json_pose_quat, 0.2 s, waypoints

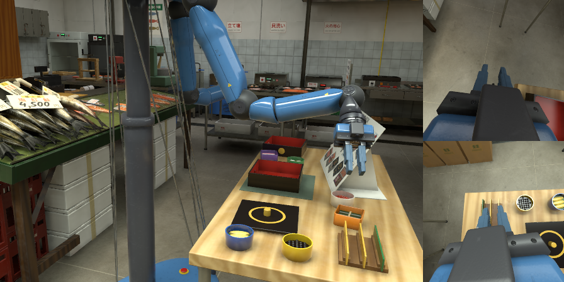R 417 -626 1049, -24 -64 -73, -93 36 0, 20. L 470 535 991, 36 62 -69, 87 -50 0, 27. Base. Camera -138 -1411 1345, 21 94 -25, 98 -21 2
{"right": {"position": [0.417, -0.626, 1.049], "rotation": [0.302, 0.526, -0.767, 0.207], "gripper": 0.020}, "left": {"position": [0.470, 0.535, 0.991], "rotation": [0.195, -0.796, -0.462, -0.339], "gripper": 0.027}, "base": [0.000, 0.000, 0.000]}

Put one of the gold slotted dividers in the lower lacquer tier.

{"right": {"position": [0.419, -0.626, 1.048], "rotation": [0.302, 0.527, -0.767, 0.207]}, "left": {"position": [0.472, 0.535, 0.989]}}
